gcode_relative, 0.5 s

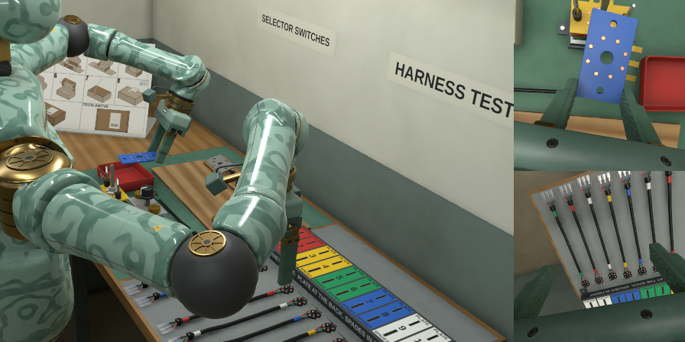R 381 -322 233, 0 0 -100, 0 100 0, 110. L 448 310 143, -40 4 -92, 9 100 0, 49. Base. Camera -77 -1044 764, 47 78 -41, 87 -49 6

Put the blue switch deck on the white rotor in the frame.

T2 G91 G1 X-40.8 Y13.1 Z12.1 A0.3 B-0.2 C39.2 S37.5
